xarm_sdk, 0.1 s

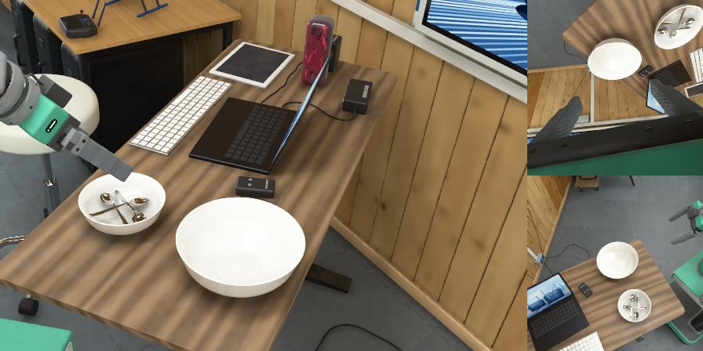R 252 212 387, 43 48 -76, -79 62 -6, 110. Camera 565 -477 908, -9 80 -60, 98 16 7
arm.set_servo_cartesian([251.7, 212.4, 387.4, -175.6, 40.2, -125.2])
arm.set_gripper_position(850)

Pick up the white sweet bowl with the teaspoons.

arm.set_gripper_position(796)
